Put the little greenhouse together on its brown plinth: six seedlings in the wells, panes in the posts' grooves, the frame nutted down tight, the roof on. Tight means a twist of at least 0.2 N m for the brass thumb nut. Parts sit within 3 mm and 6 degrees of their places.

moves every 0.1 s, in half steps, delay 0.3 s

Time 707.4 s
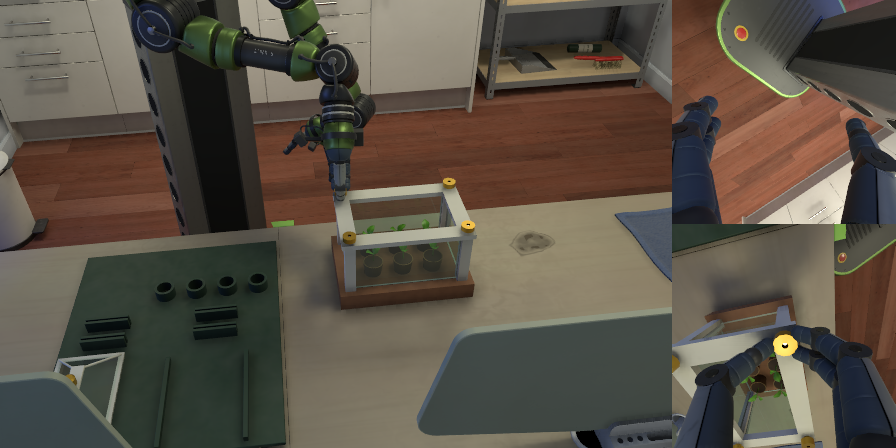C539 R496678498501600500520500598015t500483645i512516646m488515646e418604538 L475734607469594513414466537126t500575645i512426647m488426647e470612610

R500498500502636501500
R500498500502634501500
R498498500502634501500
R498498500502634501500
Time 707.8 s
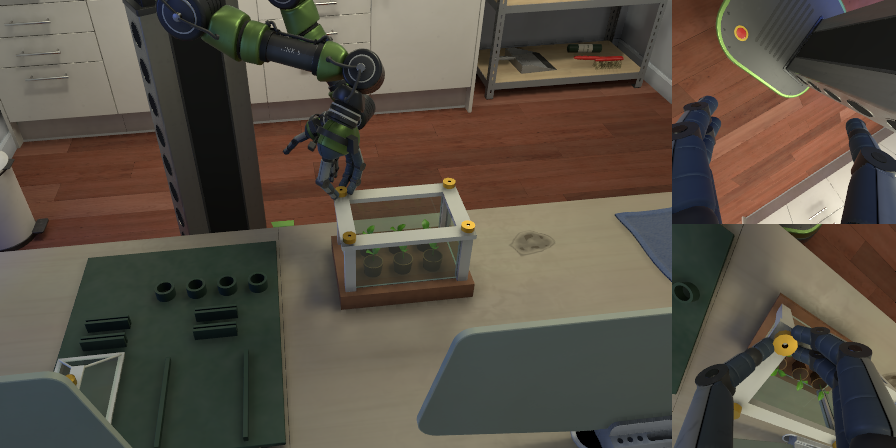C539 R497678498501600499584499554015t500483645i512516646m488515646e432596533 L475734607469594513414466537126t500575645i512426647m488426647e470612610

R498498500502634500500
R498498500502634500500
R498498500502636500500
R498498500504636499500
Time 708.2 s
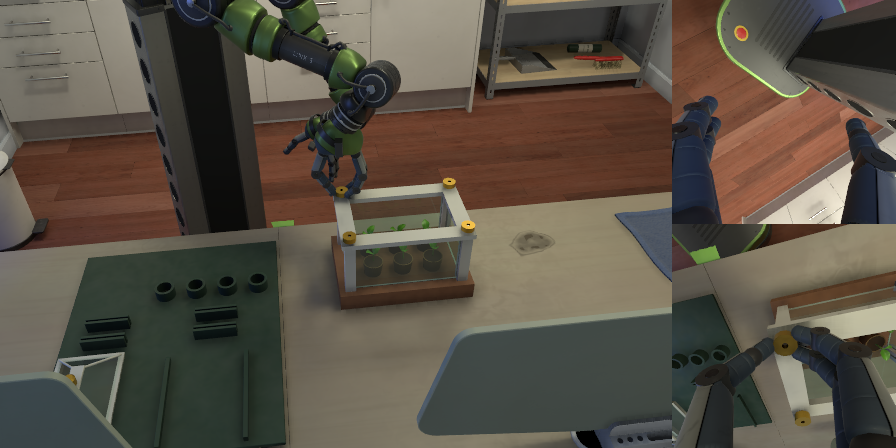C539 R497678498500600499598499479015t500483645i512516646m488515646e440588525 L475734607469594513414466537126t500575645i512426647m488426647e470612610

R498498500503636497500
R498498500503634497500
R498498500501634498500
R498498500501636498500
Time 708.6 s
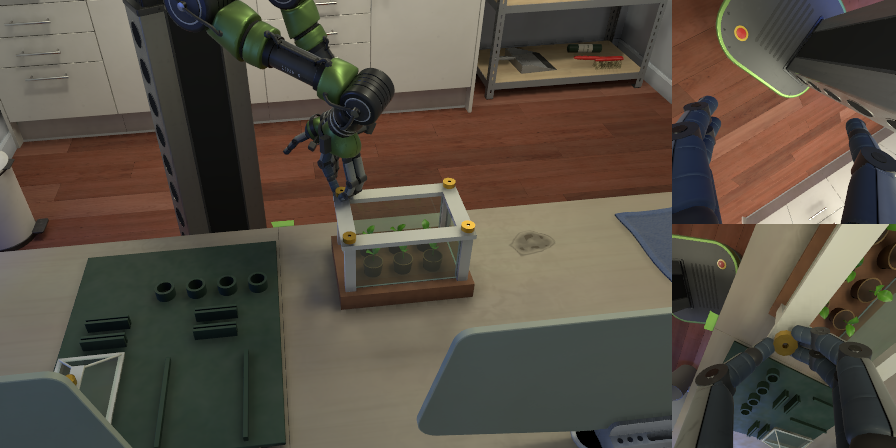C539 R497678498499600498554499416015t500483645i512516646m488515646e435591521 L475734607469594513414466537126t500575645i512426647m488426647e469612610

R498498500501636496500
R498498499501636496500
R498498500501636496500
R498498500501636496500
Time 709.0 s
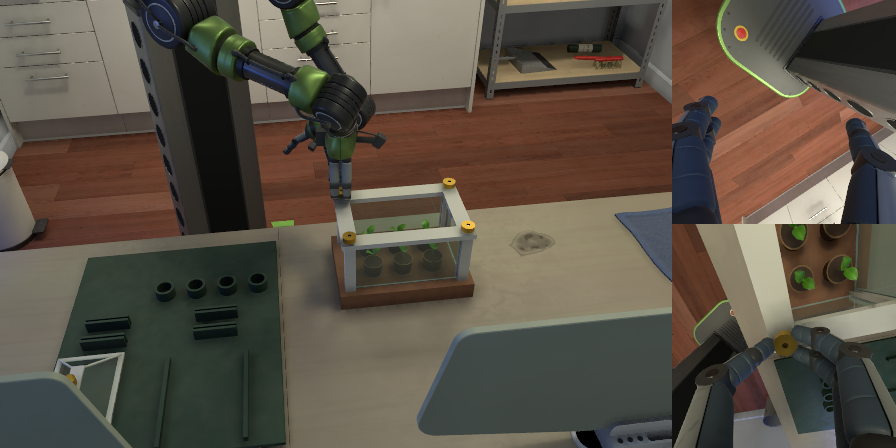C539 R497678498498600498478498403015t500483645i512516646m488515646e422600525 L475734607469594513414466537126t500575645i512426647m488426647e470612610

R498498500501634496500
R498498500499634496500
R498498500499630496500
R499498502497624495500
